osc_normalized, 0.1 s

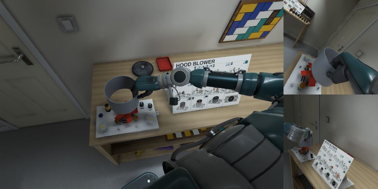R 426 -194 1091, 23 29 -93, 55 75 37, 0, tips 16 39 124, 22 55 125, 5 51 124, -12 51 122, -27 61 109. Base. Head -30 55. Camera 114 -41 1612, 49 -28 -83, -49 -87 0

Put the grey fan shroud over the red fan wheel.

[-0.066, 0.024, -0.001, 0.008, 0.002, 0.010, 1.00, 0.000, 0.000, 0.000, 0.000, 0.000, 0.000, 0.000, 0.000, 0.000, 0.000, 0.000, 0.000, 0.000, 0.000, 0.000, 0.000, 0.000, 0.000, 0.000, 0.000]
